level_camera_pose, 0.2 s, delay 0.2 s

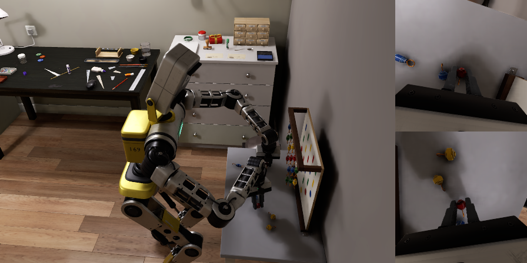R 233 1174 1001, 10 98 -20, -96 3 -29, 21. L 312 1175 1264, 6 98 20, 99 -4 -11, 21. Base. Camera 1205, -2 61 80, 100 3 0
R558794500510598480404503471021 L578794566506598520599496489021 B500500500

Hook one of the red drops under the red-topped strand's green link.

R559787501523595480403521491016 L578786565521596517597478506016
